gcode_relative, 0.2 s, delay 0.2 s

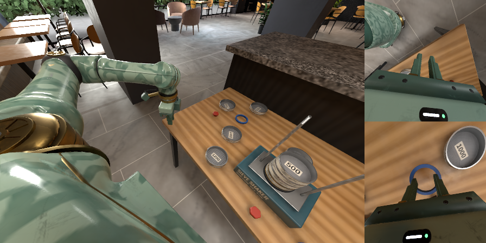R 588 -502 82, 23 -12 -97, -45 -89 1, 41. L 408 328 174, 0 0 -100, 87 50 0, 18. Base. Camera 158 51 575, 51 43 -74, 64 -77 0

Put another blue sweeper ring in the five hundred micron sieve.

T1 G91 G1 X0.0 Y0.0 Z0.0 A0.0 B0.0 C0.0 S44.1
M100 (base) 2.7 5.4 -0.8
